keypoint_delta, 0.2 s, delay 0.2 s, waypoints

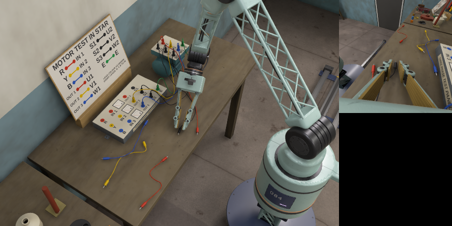R 46 1447 1076, -23 64 -73, -95 0 30, 24. Base. Camera 2281, 0 78 62, 100 1 0

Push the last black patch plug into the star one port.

R499505500479503508524503493 B500500500
